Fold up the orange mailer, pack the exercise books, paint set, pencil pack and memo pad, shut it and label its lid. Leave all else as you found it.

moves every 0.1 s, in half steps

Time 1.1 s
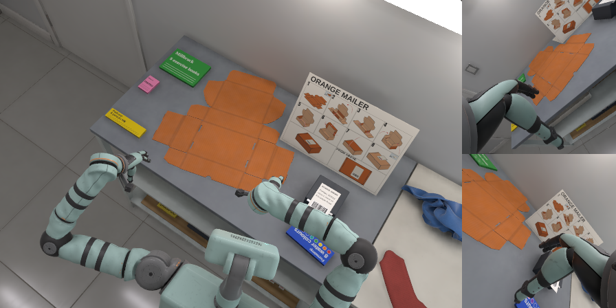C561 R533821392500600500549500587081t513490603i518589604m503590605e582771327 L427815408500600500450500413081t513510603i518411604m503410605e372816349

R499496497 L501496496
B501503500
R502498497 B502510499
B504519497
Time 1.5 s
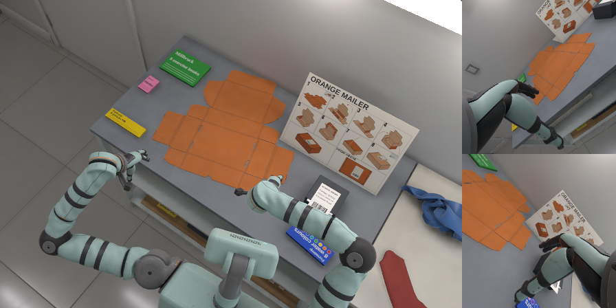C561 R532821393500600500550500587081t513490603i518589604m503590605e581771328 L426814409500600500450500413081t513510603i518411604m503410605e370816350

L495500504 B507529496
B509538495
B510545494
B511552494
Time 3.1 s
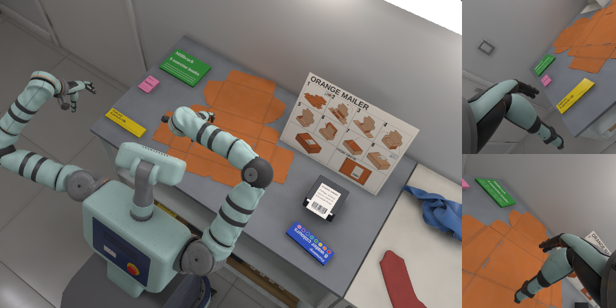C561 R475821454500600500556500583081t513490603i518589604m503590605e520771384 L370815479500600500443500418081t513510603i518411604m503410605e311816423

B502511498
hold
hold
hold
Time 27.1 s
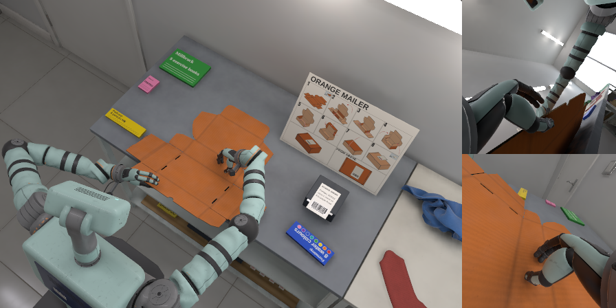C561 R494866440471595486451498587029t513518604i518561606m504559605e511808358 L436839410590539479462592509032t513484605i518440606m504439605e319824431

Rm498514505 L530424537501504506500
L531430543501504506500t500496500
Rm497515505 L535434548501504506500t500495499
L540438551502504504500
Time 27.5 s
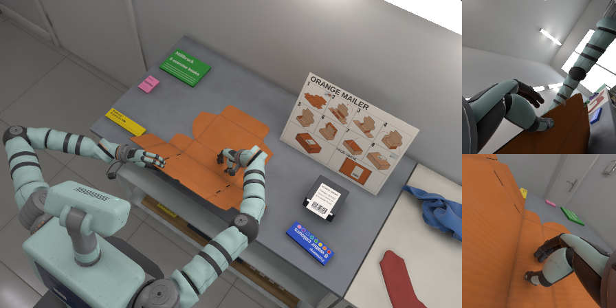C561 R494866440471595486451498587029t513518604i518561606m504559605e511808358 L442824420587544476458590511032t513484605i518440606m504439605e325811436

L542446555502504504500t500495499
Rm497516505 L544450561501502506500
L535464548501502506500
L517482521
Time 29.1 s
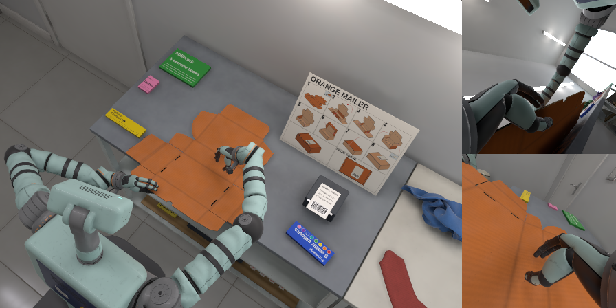C561 R492860439477596487446499584038t513518604i518561606m501577609e514801355 L433851407592536482465593507030t512482604i518440606m504439605e318833427

R449466475515476481500m503487498 L492534487501498498500
R451476476516476480500m502486497 L496532492
R451484479516476480500m501491497 L499532494
R448490477515474481500 L501532498499498502500
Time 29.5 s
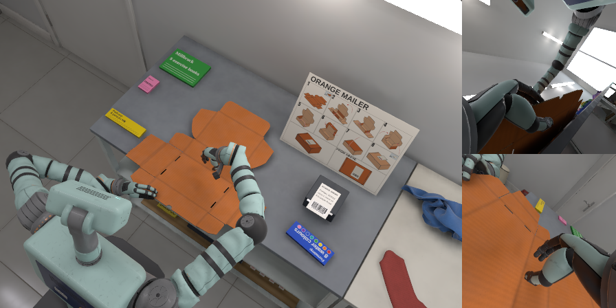C561 R481854435495600497431499573031t513518604i518561606m503562606e515793352 L432859405592535483466594507030t512482604i518440606m504439605e318838425

R444506465513478485500 L500524500
R445532446509486490500
R457540449505492496500 L499500497
R480532472
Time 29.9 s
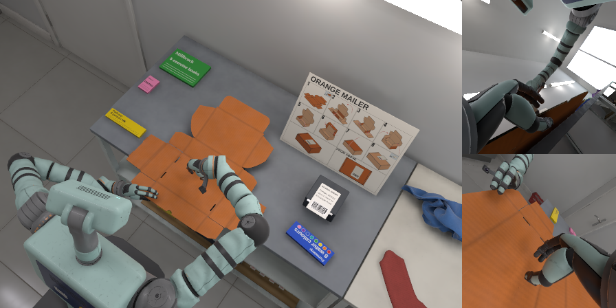C561 R470860426503600505423500564030t513518604i518561606m504561605e517789349 L432862406592535483466594506030t512482604i518440606m504439605e318839424

R496526492500500500500
R500524500
R501524498
R501524496
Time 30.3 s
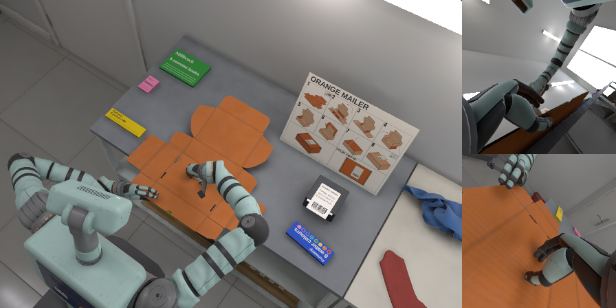C561 R469865426503600505423500564030t513518604i518561605m504561605e516792350 L432862406592535483465594506030t513482604i518440606m504439605e318839424

R501520496
hold
hold
Lt500497500
hold
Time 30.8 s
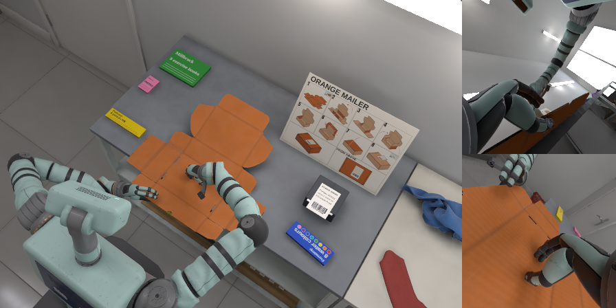C561 R469866426503600505423499564030t512518604i517560605m504561605e516793351 L432863406592535483466594506032t512484604i518440606m504439605e319840424

L502486504502502504500t500496500
L508464510502504511500
Rt501501501 L514452519502504516500
L517450526503506517500t499495500
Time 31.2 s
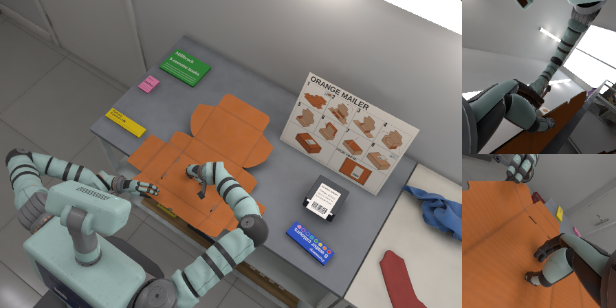C561 R469866426503600505423499564030t512518604i517561605m504561605e516793351 L433857408589541482459591508033t514485605i518440606m504439605e319834427

Ri501500500 L522456532507508519500t499494500
Ri501500500 L528466538508512524500t498492499
L530478542508514527500t496492499
Rt502499500 L532486546508514527500t495492499
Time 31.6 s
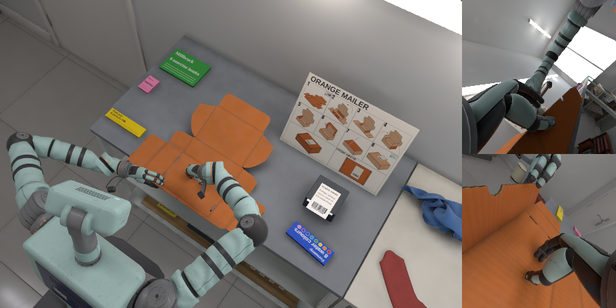C561 R469866426504600505423500564029t512519605i518561605m504561605e516793351 L438851415579557477446582516031t517483605i518440606m504439605e325819435

L532496546510514528500t494494499
L532508546511514527500t493495499
L529518543510514524500t492497499
L525528538510512521500t491500499
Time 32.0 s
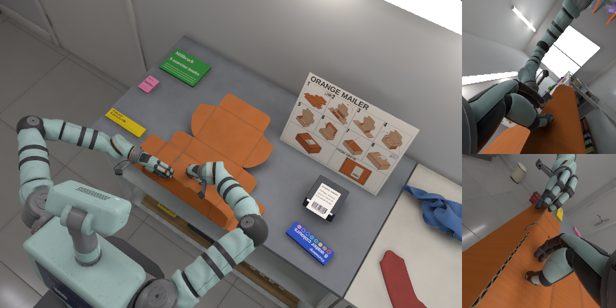C561 R469866426504600505423499564029t512519604i518561605m504561605e516793351 L444853424564572473434569528024t516476604i518440606m504439605e337805442

L517526528507506514500
Rt503498501 L507514514t492505500
Ri501499501 L504506508503500502500t490508501
Lt489511501
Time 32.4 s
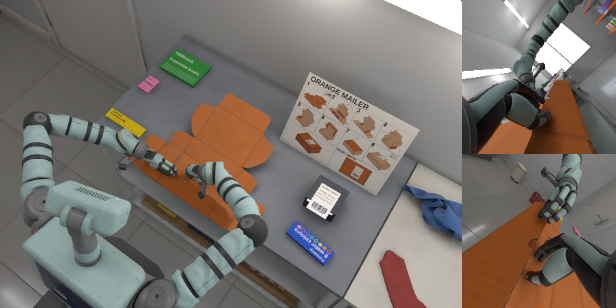C561 R469866426504600505423499564029t512519605i518561605m504561605e516793351 L446856427558576473431565532021t517472603i518440606m504439605e342803443

Rt504498500 Lt487512501
Ri501500500 Lt486514501
R501516496 L496496492499496494500t486515501
L482476473495488482500t485517501
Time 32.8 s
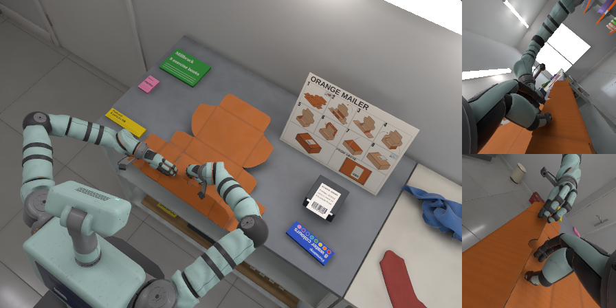C561 R469866426503600506423499564030t513518604i518561605m504561605e516793351 L446855426560575473431566531024t513476603i518440606m504439605e341804443

L470470458491484474500t488516500
L465480452490484472500t494511500e435556471
L466494453490486472500t498506500e445566468
L469506453491486470500t501502500
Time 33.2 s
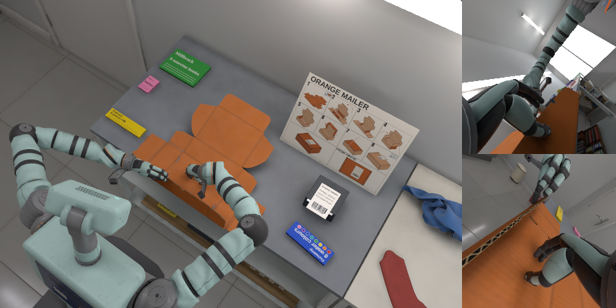C561 R469866426503600505423499564030t513517604i518560605m504561605e516793351 L439850417576560476443580518039t503491604i518440606m504439605e326815437

L462512463497490479500t505498501
L454512479505498496500t508493501
L452510492511506512500t508492501
L456506504514510522500t505493500
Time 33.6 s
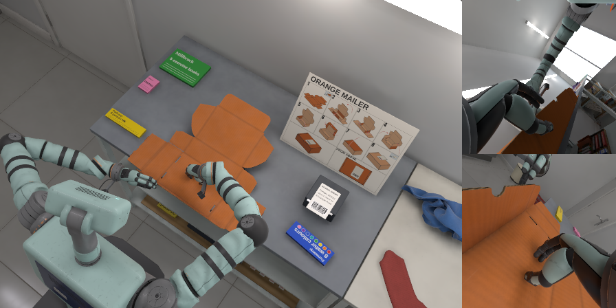C561 R469866426503600505423499564030t513517604i518560605m504561605e516793351 L429853412580557480446582519034t510486605i518440606m504439605e317817431

Rt502500501i500501501 L461504512517512526500
L464502514517514526500
L463502516517514526500t501499500
L461506519518514527500
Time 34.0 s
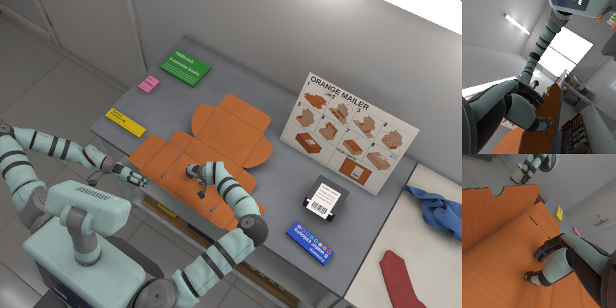C561 R469866426503600505423499564030t513518605i518560606m504561605e516793351 L420855415565573482434567534030t512482605i518440606m504439605e315801430

L457516529519514522500
Ri500502500 L453530545519516515500
L463528540513514509500
L482514519507508504500
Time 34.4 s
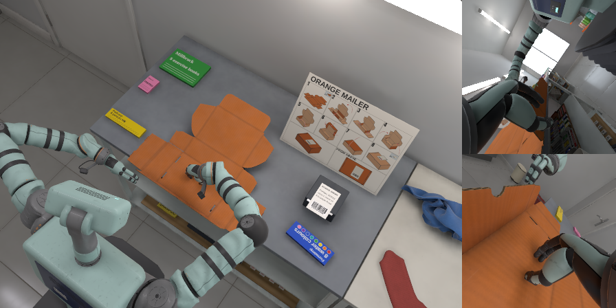C561 R469866426503600505423499564030t513518605i518560605m504561605e516793351 L410860423555582485432554549030t513482605i518440606m504439605e314795429

hold
hold
hold
L515494520
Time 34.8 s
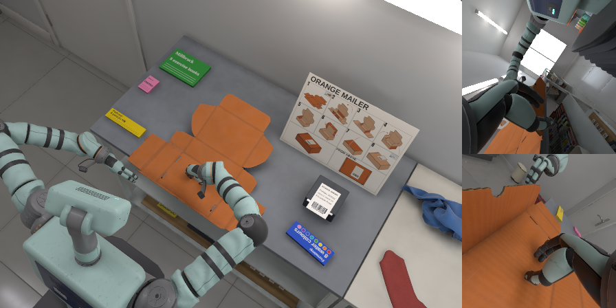C561 R469866426504600505423500564030t513518605i518560605m504561605e516793351 L409861424554583486432553551030t513482605i518440606m504439605e314795429

L528490541501502503500
L535486545501504510500
Rt503499500 L539482543502502516500
L544482535503500521500
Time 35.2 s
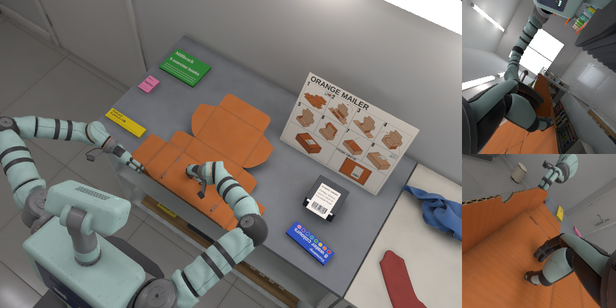C561 R469866426504600505423500564030t512518605i518560605m504561605e516793351 L416859434548586485430548553030t513482605i518440606m504440605e321796434

L551482525503500524500m499499500
L557482512502500523500
Ri501502501 L559484501500500524500e571470526
L557488488501500527500e576466523
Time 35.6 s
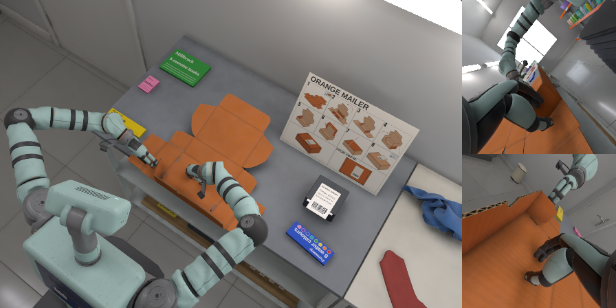C561 R469866426503600505423499564030t513518604i518560605m504561605e516793351 L428856437531594485423534554030t513482605i518440606m503440605e335791440

L554494476501502527500
Ri500503501 L548504468498502528500m500498501
L541510460495502528500
L532514452495502528500
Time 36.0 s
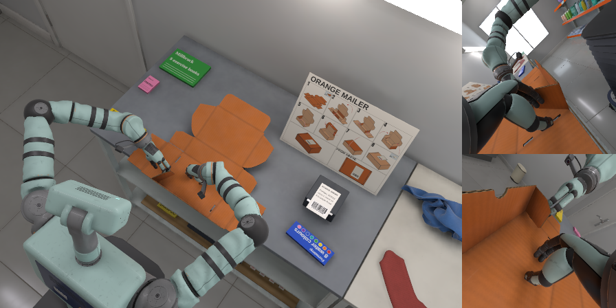C561 R469866426503600505423499564030t513518604i518560605m504561605e516793351 L437857430510598483418517555030t513482605i517440606m503439606e352785443

Rt503500501 L522514452496502524500m500501500
L512508472497502515500
Ri500503500 L504500491i501498500
hold
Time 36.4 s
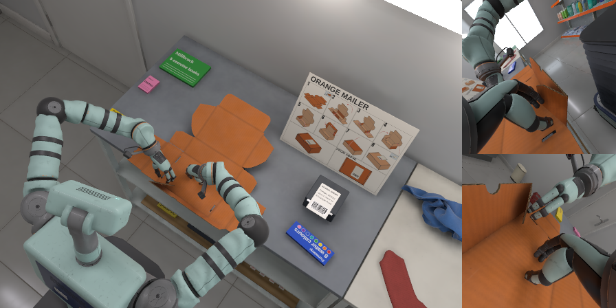C561 R469866426503600505423499564029t513519605i518561606m504561605e516793351 L440859424497598481417508555030t513482605i518440605m503439606e360783443

L498498503501500496500
L487490523503498485500
Rt503498500 L475482541504496476500
Ri500501500 L466482547505496472500
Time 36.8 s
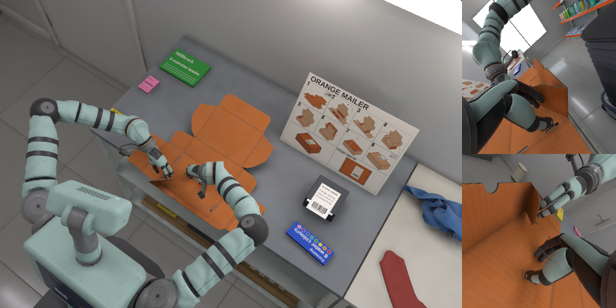C561 R469866426504600505423500564029t513519605i518562605m504561605e516793351 L438857429508598483418516554030t513482605i518439605m503439606e353785443

L458488544504498469500
Ri500501501 L448494537504498469500i499500500
L445498528503498471500
L464500514501500481500
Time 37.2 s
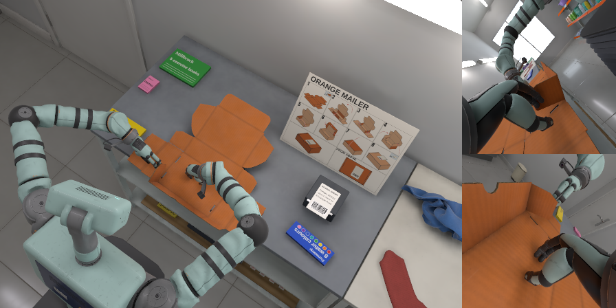C561 R469866426504600505423500564030t513518604i518560605m504561605e516793351 L427855437531594486422533554030t513482605i518439605m503439606e334791440

Li500501500
L503498499
Ri501503501
hold
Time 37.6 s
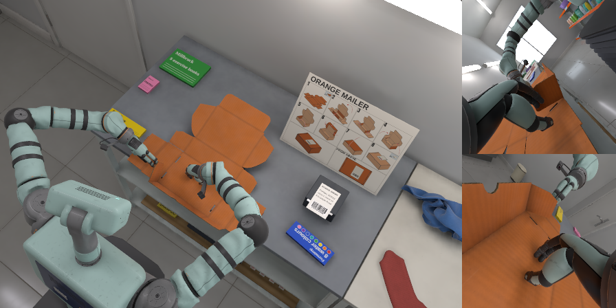C561 R469866426503600505423499564030t513518604i518560605m504561605e516793351 L426856438533593486424536554030t513482605i518440605m503439606e332792439

L501498503500498500500
L494496523495488497500
L488496543488478492500
L489496553485474490500
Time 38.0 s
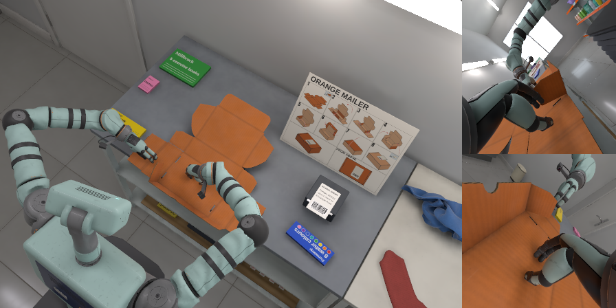C561 R469866426503600505423499564030t513518604i518560605m504561605e516793351 L425855443537592485420540545030t513482605i518440605m503439606e330794438

Rt502499501 L499496559486476488500
L521498565489482488500
L543502568493488488500
L557502570496492488500
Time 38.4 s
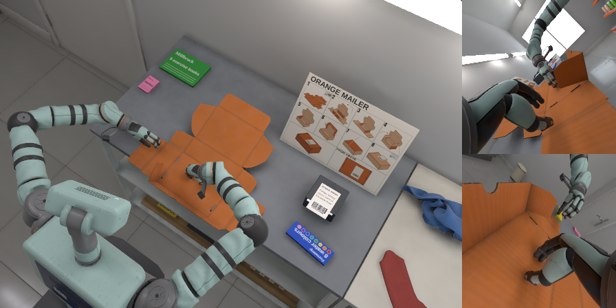C561 R469866426503600505423499564030t513518605i518560606m504561605e516793351 L429855458548586483419551530030t513482605i518440605m503439606e334800441

Ri500503500 L561502567496494488500
L561504567498496489500
L560508565498496489500
L555530551498496492500
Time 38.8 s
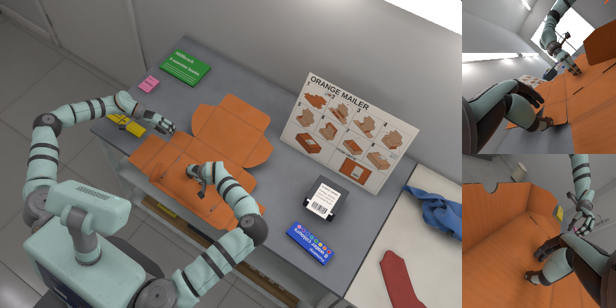C561 R469866426504600505423500564030t513518605i518561605m504561605e516793351 L442856473556581481423559526030t513482605i518440605m503439606e350809445

L546550536501496496500
L533536512
Rt502498500 L523512494
L519500486
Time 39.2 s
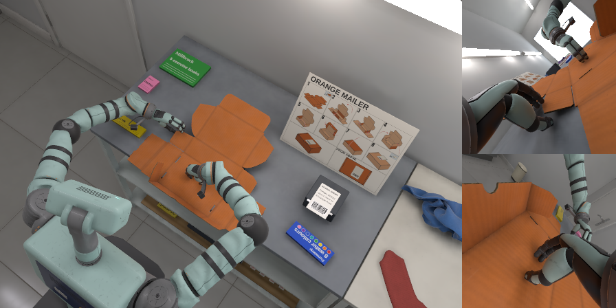C561 R469866426504600505423500564030t513518605i518561605m504561605e516792351 L450864477557580482424560524030t513482605i518440605m503439606e361817445

L516494484
L509478480501506503500e508478503
L505460472501516506500e509464504
L508456467503520507500
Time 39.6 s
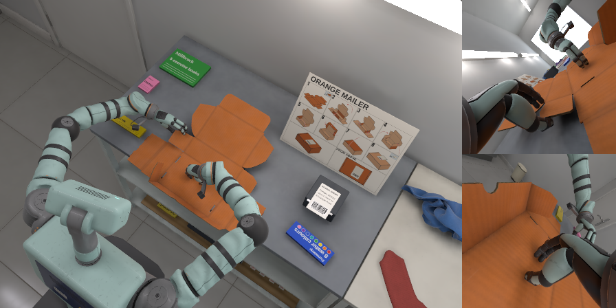C561 R469866426504600505423500564030t513518604i518561605m504561605e516793351 L452859473555581479424559529031t512483605i518440605m503439606e361812445

L512460465504520508500
Ri501503501 L517464461504518508500
L522470457503516507500t501499499
L526478455503512507500
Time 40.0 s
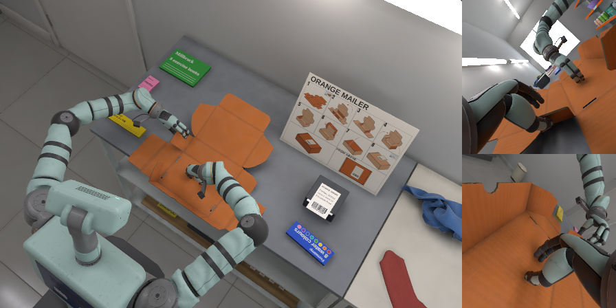C561 R469866426503600505423499564030t513518604i518561605m504561605e516793351 L455852464547584475426553541031t512483605i518440605m503439606e363805446

L529484454501506506500
Ri500503501 L533494455501502506500
L533504457502502504500t501498500
L537512462502500504500
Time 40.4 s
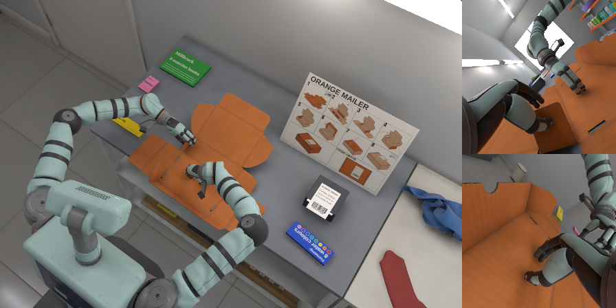C561 R469866426503600505423499564030t513518604i518560605m504561605e516793351 L462851455543587475426550544031t512483604i518440605m503439606e366802446

L538522468502500504500
L537530477
L534532485502500501500
L520518492
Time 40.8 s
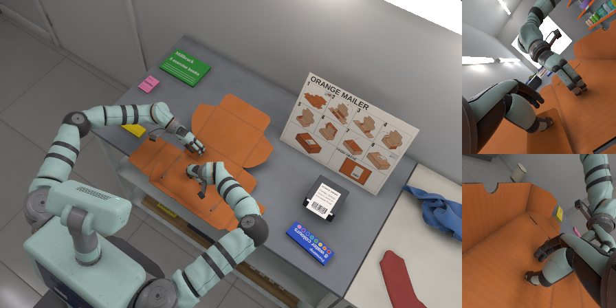C561 R469866426503600505423499564030t513518604i518561605m504561605e516793351 L470857450541588476424548545030t513482604i518440605m503439606e373806445

L505504496t501499501
hold
Rt502498501 L496494502
L474474514498500499500
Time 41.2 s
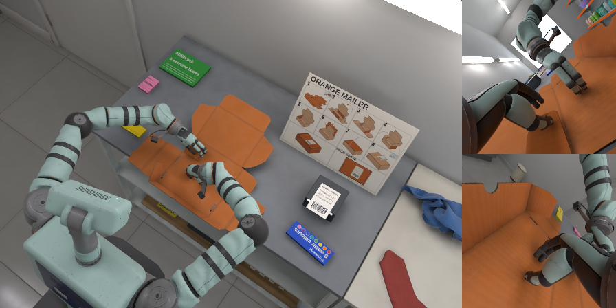C561 R469866426503600505423499564030t513518604i518561605m504561605e516793351 L470857450541588476424547545028t514480605i518440605m503439606e374806445

L447454529498500496500t500501500
L437460547496500495500
L444478559494500494500t499501500
L467492538
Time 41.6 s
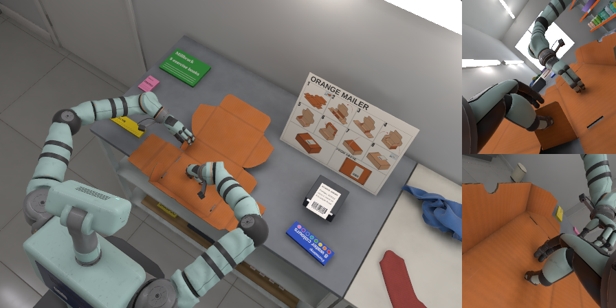C561 R469866426503600505423499564030t513518605i518561605m504561605e516793351 L458850459544586474426551544029t514481605i518440605m503439606e365803446

hold
L500498500
hold
hold
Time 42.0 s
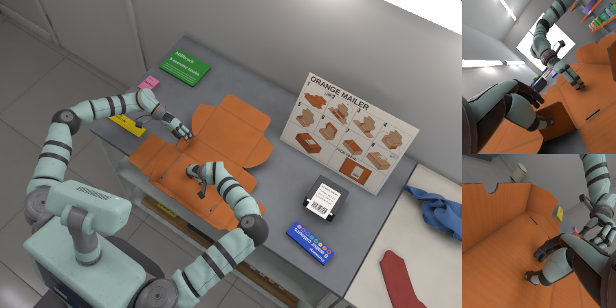C561 R469866426503600505423499564030t513518605i518561605m504561605e516793351 L457850461545586474426552544029t513481605i518440605m503439606e364804446

hold
Ri501503501 L469472513499492497500
L436448524498484496500
L415462505497482493500
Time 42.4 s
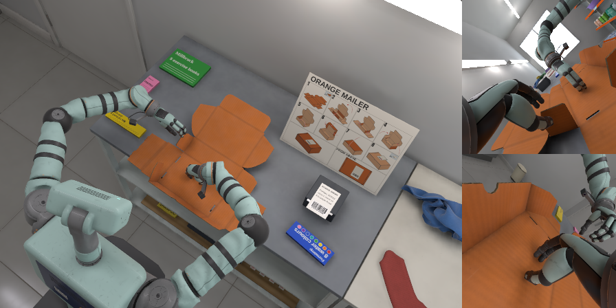C561 R469866426503600505423499564030t513518605i518561606m504561605e516793351 L450844464548585476425553538029t513481605i518440605m503439606e355800445

L407488481496480488500e388484480
L406508463494478484500
L411522452491478482500
Ri500503500 L419528448491482477500
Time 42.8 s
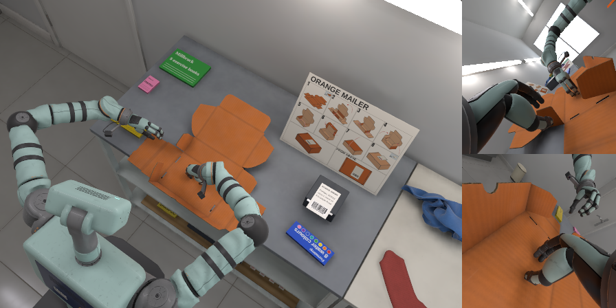C561 R469866426503600505423499564030t513518605i518560606m504561605e516793351 L430845457561578482426563523029t513481605i518440605m503439606e329799438

L429532445492484473500
L440534445491488470500
L451534448494492467500
L457534449495492465500
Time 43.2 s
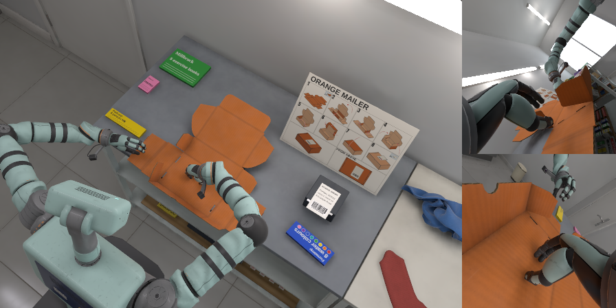C561 R469866426504600505423500564030t513518605i518561605m504561605e516793351 L416852445578561486440579513029t513481605i518440605m503439606e315804430

L461534450494492467500
Ri501503501 L463534451494492467500
Rt502497500 L465540455495492465500
L476558464495492465500e507582493
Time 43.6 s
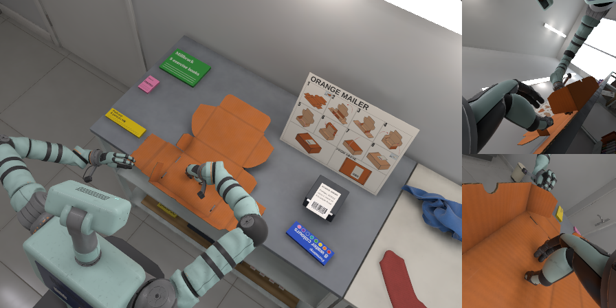C561 R469866426504600505423500564030t513518605i518560605m504561605e516793351 L408859435592538490463593506029t513481605i518440605m503439606e310815426

L488576475494494467500
L500590486497496469500
L511592495499494473500
L524560507498494484500
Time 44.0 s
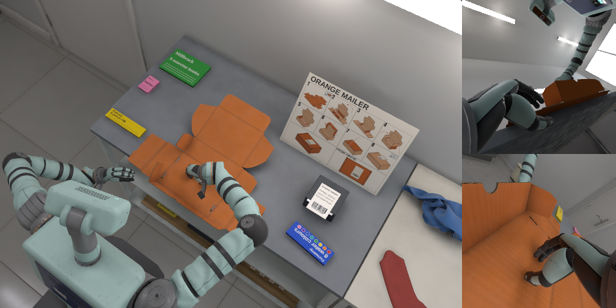C561 R469866426503600505423499564030t513517604i518560605m504561605e516793351 L407878432599514493486599502029t513481605i518440605m503439606e317840423

L536518515499494497500
Rt502499501i500504501 L539500517499492502500
L537494517499492502500
L525476510
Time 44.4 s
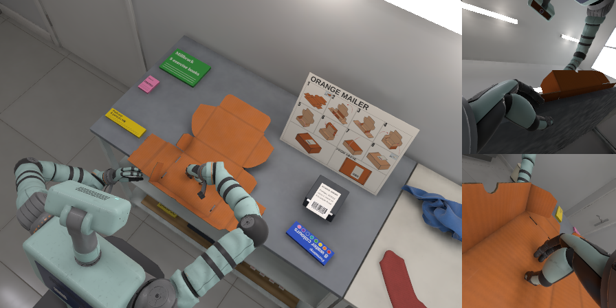C561 R469866426503600505423499564030t513518604i518560605m504561605e516793351 L415880436599512498488599500029t513481605i518440605m503440606e323846423

Ri500504500 L513458502501498503500
Rt502498500 L513452502502500508500
L521452502500502514500
L523452501500504522500m500499499
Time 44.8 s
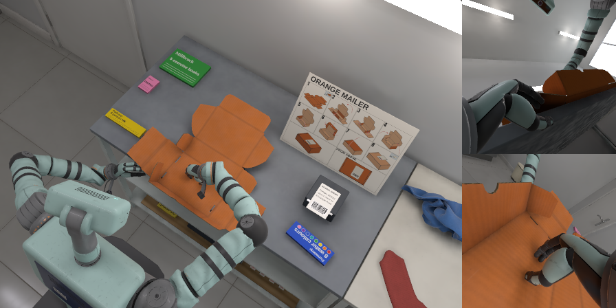C561 R469866426504600505423500564030t512518604i517561605m504561605e516793351 L418871436598518498482598500029t513481605i518440605m503440606e320838426

Ri501504501 L522454503501508527500m500498499e495432528
L522460503503512528500
L522464503503512531500i500499500
L522468500503512531500
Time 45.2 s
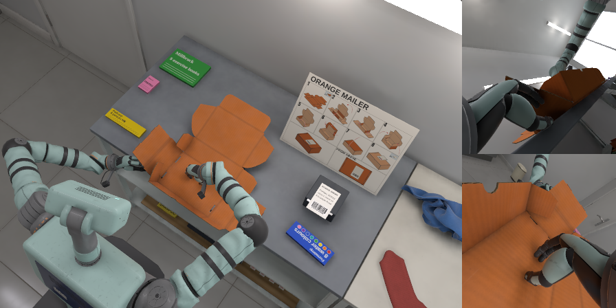C561 R469866426503600505423499564030t513518604i518561605m504561605e516793351 L423863437592539492461592504029t513481605i518441605m503439604e319823431

L522470500504514529500
L522472500504514529500i500498500m501499501
L524476500504514529500
L525478502507516529500
